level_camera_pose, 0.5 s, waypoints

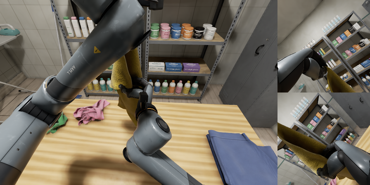R -39 303 381, -75 7 66, 66 13 74, 41, tips 17 18 124, 26 75 125, 6 77 124, -15 76 121. L -43 89 430, 0 77 64, 1 64 -77, 0, tips 17 -45 121, 24 -56 124, 6 -55 123, -13 -51 121. Base. Head 0 42. Camera 1507, 0 67 74, 100 0 0
R490576345425507566566513574041t500500500i500500500m500500500r500500500 L489522358500577564501564423000t500500500i500500500m500500500r500500500 B500500500 E500500

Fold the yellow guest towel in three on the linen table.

R488576346425507566566513574040t500502500i500498500m500498500r500497500 L489522357501577564501564423000t503480490i499516493m500505498r500499500
